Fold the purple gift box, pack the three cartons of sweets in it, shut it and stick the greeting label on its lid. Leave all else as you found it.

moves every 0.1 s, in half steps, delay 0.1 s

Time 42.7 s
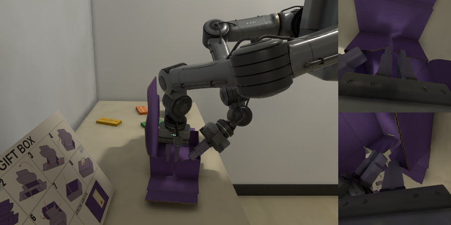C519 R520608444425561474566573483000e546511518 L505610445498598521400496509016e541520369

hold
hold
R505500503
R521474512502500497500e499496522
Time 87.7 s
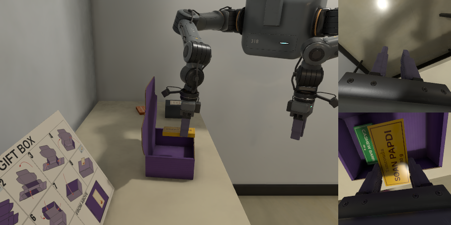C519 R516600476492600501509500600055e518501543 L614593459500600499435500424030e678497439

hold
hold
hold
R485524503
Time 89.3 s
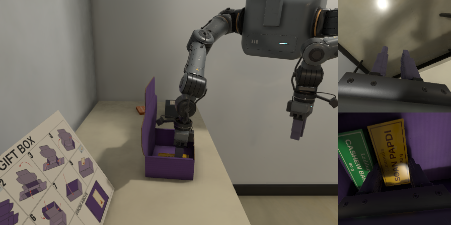C519 R512626473492600501509500600055e534521536 L614593459500600500435500424030e678497439

hold
hold
hold
hold
R500454500
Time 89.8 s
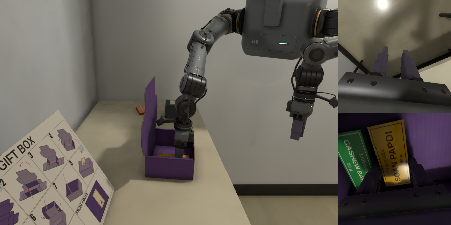C519 R512626473492600501509500600061e534521535 L614593459500600500435500424030e678497439

R500408500
R496388500
R504396509502502501503
R519424543503504499500
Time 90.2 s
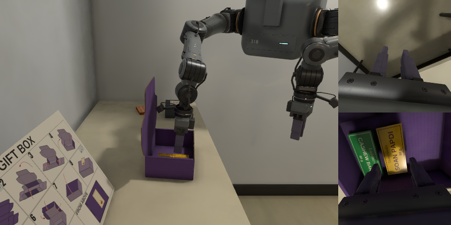C519 R511611473491600500509501600061e525510539 L614593459500600500435500424030e678497439

R530452577501508498506e427450569
R527474607500512500500e422464582
R520490624500516500503
R517498629501518498500
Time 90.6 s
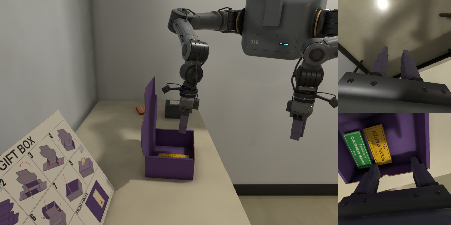C519 R516598488491600501514500599067e510499552 L614594459500600500435500424030e678497439

R515500628501518498503e446496596
R515500628501520498500e459476589 Le498500499
R515500630501520498504e466474589
R512502630503520499500
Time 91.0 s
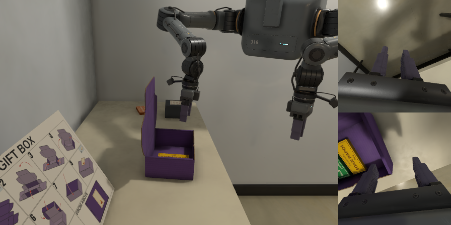C519 R520597515491600502528501596073e498497573 L614593459500600500435500424030e678497439

R505502631503520499500
R488504628501524498500
R468506622501528498500
R447508615501530498500
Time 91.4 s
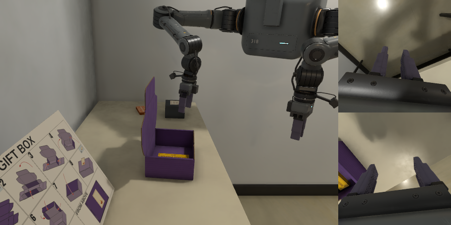C519 R520598544492600503543501590077e492496597 L614594459500600500435500424030e678497439

R431510606500532500500e514500631
R423512601502534501500
R418512596502534501500
R418512596500534500500
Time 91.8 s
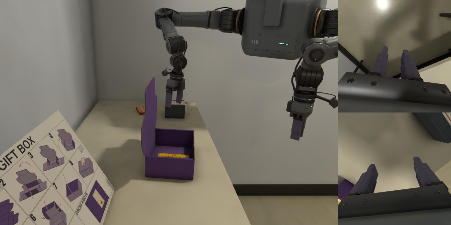C519 R506600568493600505564500577077e495497627 L614594459500600500435500424030e678497439

R417514598500534500500
R417514598502534501500
R417512595502532501500
R415512595500532500500
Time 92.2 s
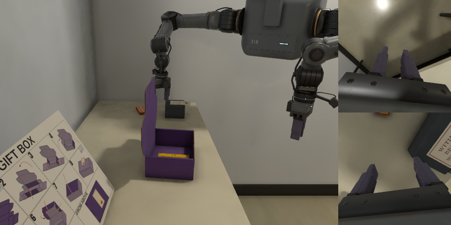C519 R488603589495600507582500558077e504500648 L614594459500600500435500424030e678497439

R418514594500534500500
R427530585502530501500
R439548571501524503500
R465540542499516502500
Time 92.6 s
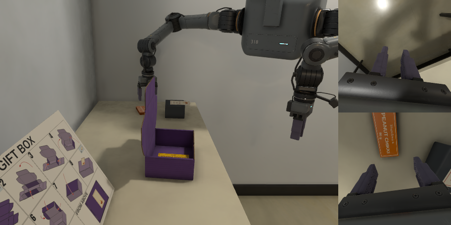C519 R471607610498600508593499536077e509501656 L614594459500600500435500424030e678497439

R488516514
hold
R501500498
hold
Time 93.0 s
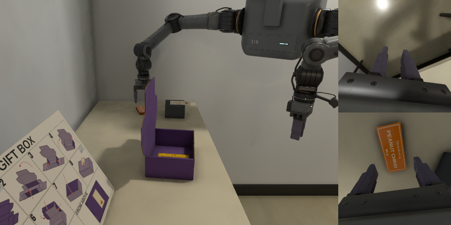C519 R466612615498600508596500529077e508502655 L614593459500600500435500424030e678497439

hold
R500528500500500500505
R500552500
R500554500
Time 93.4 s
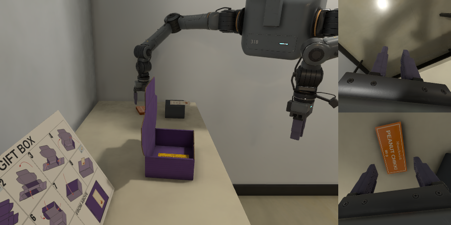C519 R466616616498600508596500529077e508502654 L614594459500600500435500424030e678497439

R500544500
R499536502
R500530500
R500518500
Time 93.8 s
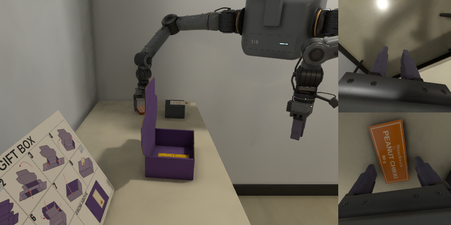C519 R466625616498600508596500529082e504504649 L614593459500600500435500424030e678497439

R500506500
hold
R500500500500500500497
hold
R500500500
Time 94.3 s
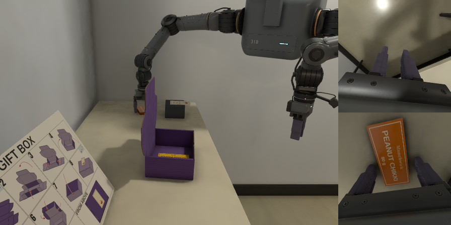C519 R466627615498600508596500529082e504505647 L614593459500600500435500424030e678497439

R500500500502500501496
R500500500502500501497
hold
R500500500498500499497
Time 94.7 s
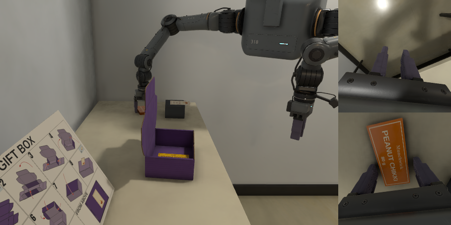C519 R466627615497600509596500529076e504505647 L614593459500600500435500424030e678497439

hold
R500500500500500500497
R500500500
R500500500500500500497
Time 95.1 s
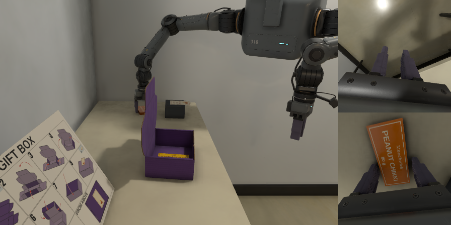C519 R466627615498600508596500529070e504505647 L614593459500600500435500424030e678497439

hold
R500500500500500500497
hold
R500500500500500500497
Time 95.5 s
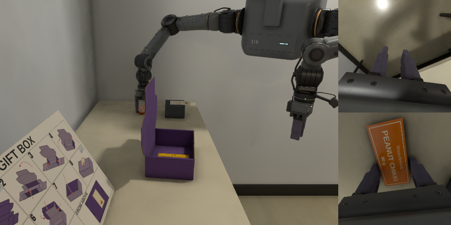C519 R466627615498600508596500529064e504505647 L614593459500600500435500424030e678497439

hold
R500500500500500500497
hold
R500500500500500500497
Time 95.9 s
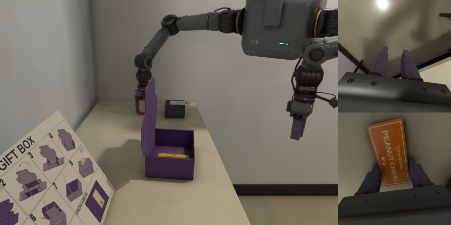C519 R466627615498600508596500529058e504505647 L614593459500600500435500424030e678497439

hold
R500500500500500500497
hold
hold
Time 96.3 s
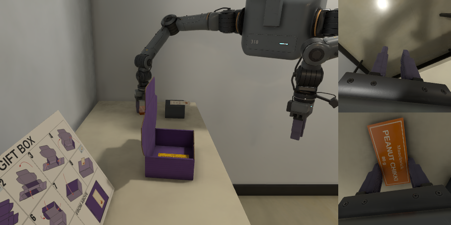C519 R466627615498600508596500529055e504505647 L614593459500600500435500424030e678497439

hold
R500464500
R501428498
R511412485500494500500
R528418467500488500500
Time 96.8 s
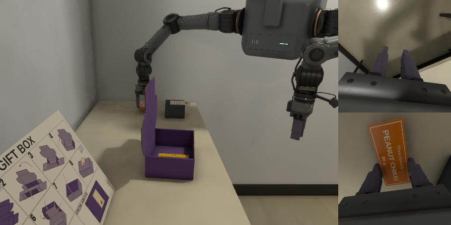C519 R466617615497600508595500530055e506503652 L614593459500600500435500424030e678497439

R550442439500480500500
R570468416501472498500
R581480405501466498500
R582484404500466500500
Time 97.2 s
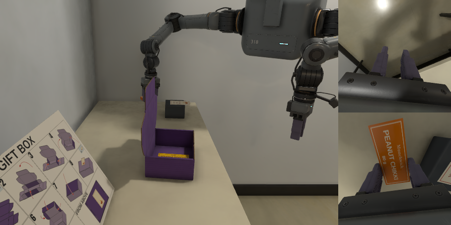C519 R478606600496600508589500546053e508501654 L614594459500600500435500424030e678497439

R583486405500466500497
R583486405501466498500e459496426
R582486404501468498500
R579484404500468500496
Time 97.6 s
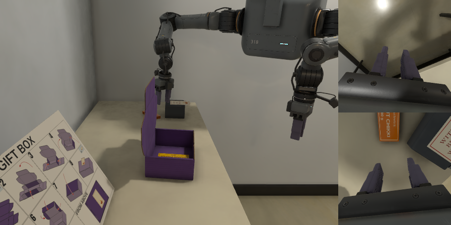C519 R497602579494600507574500567053e501501642 L614594459500600500435500424030e678497439

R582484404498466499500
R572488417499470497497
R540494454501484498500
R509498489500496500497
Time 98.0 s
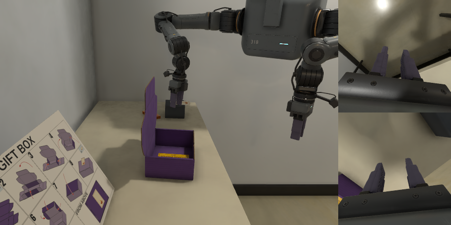C519 R513599560493600505557500582046e493501620 L614593459500600499435500424030e678497439

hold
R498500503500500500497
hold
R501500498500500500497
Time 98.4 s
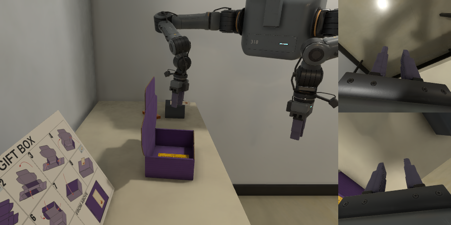C519 R513599560493600505556500583040e493501618 L614593459500600500435500424030e678497439

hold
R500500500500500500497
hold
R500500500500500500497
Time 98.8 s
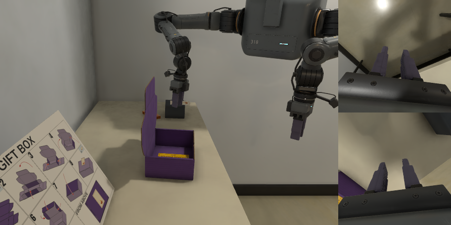C519 R513599560493600505556500583034e493501618 L614593459500600500435500424030e678497439

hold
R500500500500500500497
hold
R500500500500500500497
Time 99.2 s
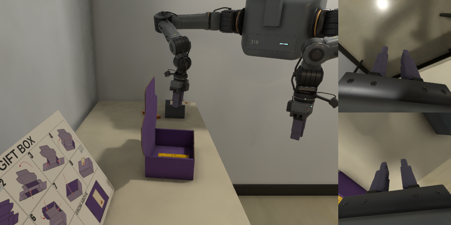C519 R513599560493600505556500583028e493501618 L614593459500600500435500424030e678497439

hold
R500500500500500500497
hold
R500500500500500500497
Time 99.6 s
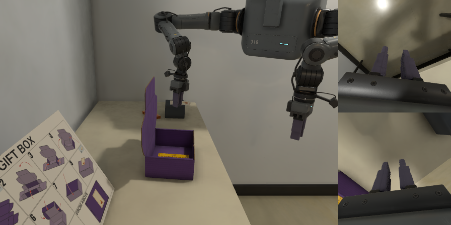C519 R513599560493600505556500583022e493501618 L614593459500600500435500424030e678497439

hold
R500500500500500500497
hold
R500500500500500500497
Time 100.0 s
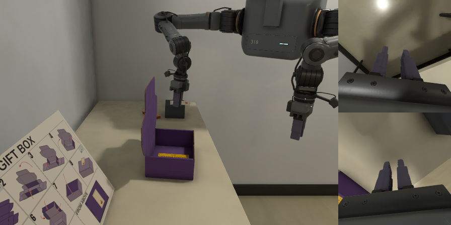C519 R513599560493600505556500583016e493501618 L614593459500600500435500424030e678497439

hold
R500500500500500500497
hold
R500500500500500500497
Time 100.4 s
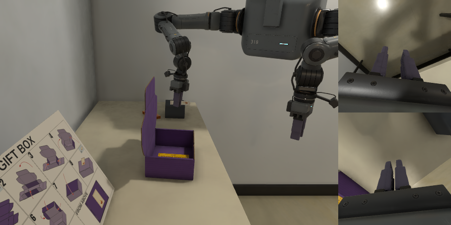C519 R513599560493600505556500583010e493501618 L614593459500600500435500424030e678497439

R499500502500500500540
R474502529500510500500
R440504570500526500540
R421506596500534500540
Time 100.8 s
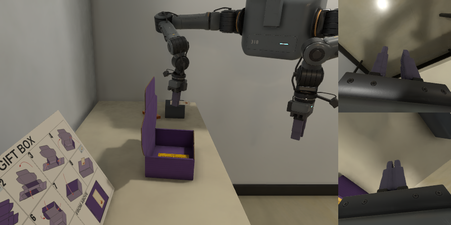C519 R509600564493600506561500579003e494501622 L614593459500600499435500424030e678497439

R417508600500534500540
R417508595500534500540
R419510595500534500540
R432534581500528500540
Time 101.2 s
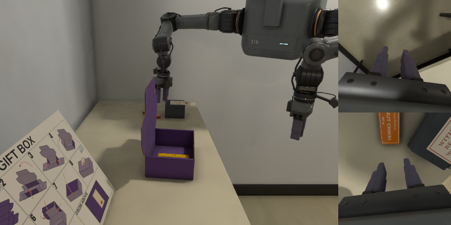C519 R491601586495600507580499560046e502501644 L614593459500600500435500424030e678497439

R451566559499520502528
R472560533501512503500
R491526511
R498504499
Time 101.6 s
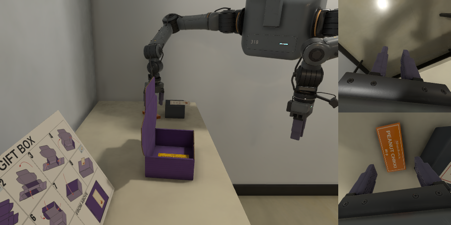C519 R481612597496600508587500549081e505503650 L614593459500600500435500424030e678497439

R498500499500500500500
R500500500
hold
R501518498
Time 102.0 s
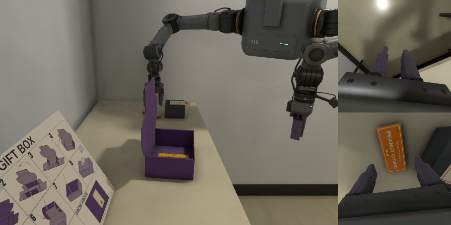C519 R481612597496600508587500549081e505503650 L614593459500600500435500424030e678497439

R500546500
R499554502
R499546502e488508477
R500538500e490506481
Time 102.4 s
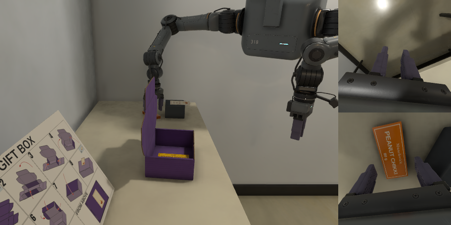C519 R481621598496600508587500549081e503505646 L614593459500600500435500424030e678497439

R498532499e493508484
R500524500e493504487
hold
hold
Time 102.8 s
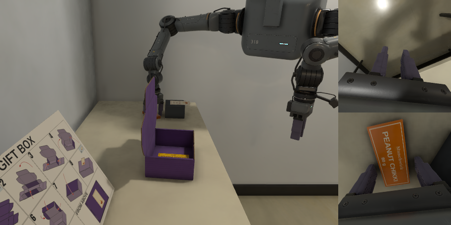C519 R481627597496600508587500549081e501506642 L614594459500600500435500424030e678497439

R500498500498500499497
R500500500498500499496
R500500500500500500500
R500500500502500501497
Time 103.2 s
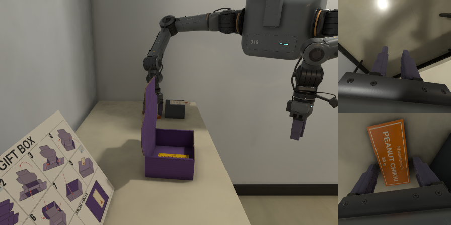C519 R481627597496600507587500549077e501506643 L614593459500600500435500424030e678497439

hold
R500500500500500500497
hold
R500500500500500500497
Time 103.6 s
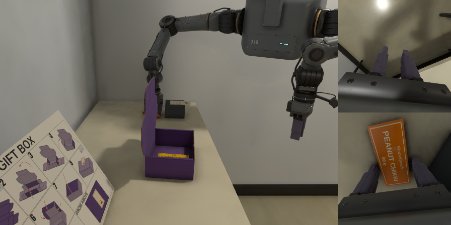C519 R481627597496600508587500549071e501506642 L614593459500600500435500424030e678497439

R500500500
R500500500500500500497
hold
R500500500500500500497
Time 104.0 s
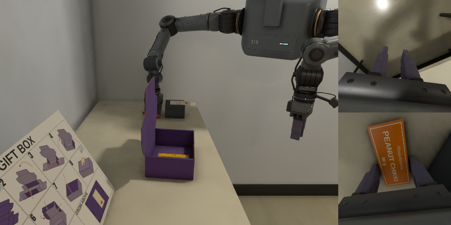C519 R481627597496600508587500549065e501506642 L614593459500600500435500424030e678497439

hold
R500500500500500500497
hold
R500500500500500500497
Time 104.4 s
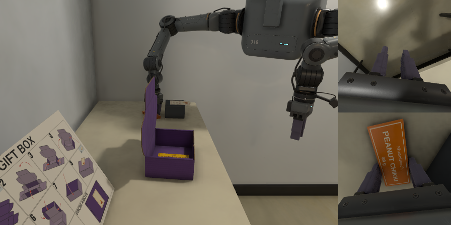C519 R481627597496600508587500549059e501506642 L614593459500600500435500424030e678497439

hold
R500500500500500500497
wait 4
R500462500
R502426497500498500500
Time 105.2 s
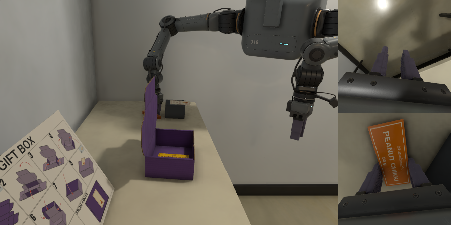C519 R481627597496600508587500549055e501506642 L614593459500600500435500424030e678497439

R513412485500494500500
R531416465500486500500
R555438435500476500500
R572462412500466500500
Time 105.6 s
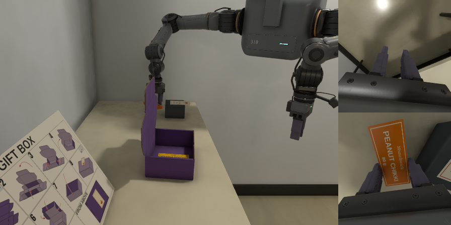C519 R484610594495600507584500554055e504502649 L614594459500600500435500424030e678497439

R583476402501462498500
R584478403501462498500e460496407
R585478401500462500500e463494394
R581478401500462500500e470498382
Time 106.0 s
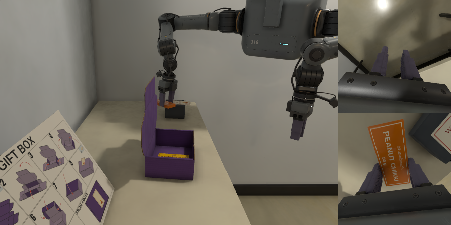C519 R502603573494600506567500575055e497502634 L614594459500600500435500424030e678497439

R578482397500462500500e475488369
R569484390498464499500e489476356
R546486381500468500500e498480361
R525492374500472500500e511492371
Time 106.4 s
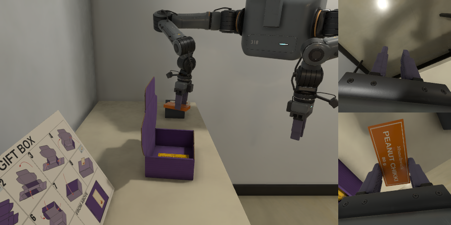C519 R518599550492600504543500590055e492499606 L614593459500600500435500424030e678497439

R508500371501476498500e520500383
R493502370500478500500e526498393
R485504370500480500500e532500401 Le498500499
R484504369498482499500e539502402
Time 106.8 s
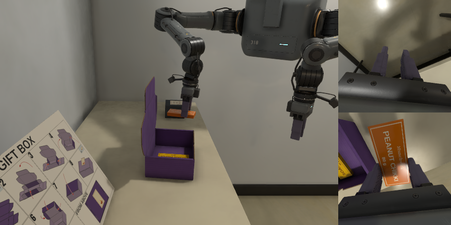C519 R521598522491600503524499597055e496498579 L614594459500600500435500424030e678498439

R484504369498482499500
R485504379499482502500
R491504426499488502500
hold
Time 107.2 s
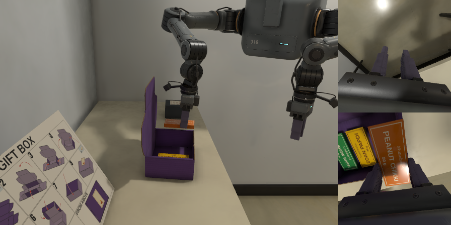C519 R517599494492600502511499599055e507499557 L614593459500600500435500424030e678497439

hold
R496500503
hold
R498502499
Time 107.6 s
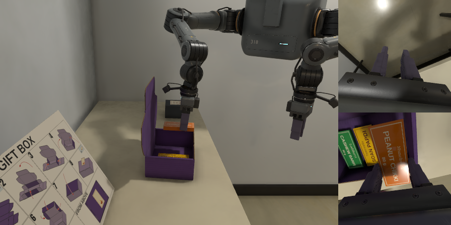C519 R517600491491600501509500600055e508499555 L614594459500600500435500424030e678497439

R487522499
R476546498
R483566497
R492576498
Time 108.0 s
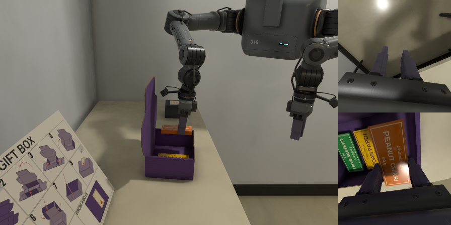C519 R514605491492600501509500600055e509503554 L614594459500600500435500424030e678497439

R497576501
R500568500
R498554499
R500538500499500502506
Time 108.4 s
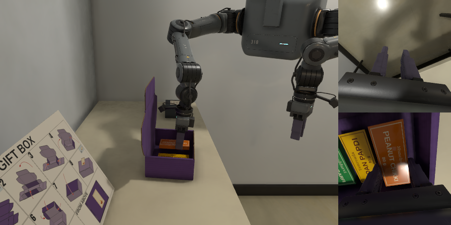C519 R513621491492600501509500600055e512513552 L614593459500600500435500424030e678497439

R499520502
hold
hold
hold
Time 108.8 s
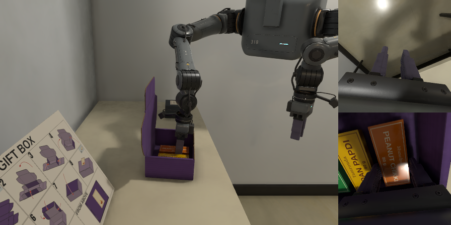C519 R513626491491600501509500600061e514516551 L614593459500600500435500424030e678497439

hold
R500454500e487466507
R500408500e476438510
R497390498e475430516
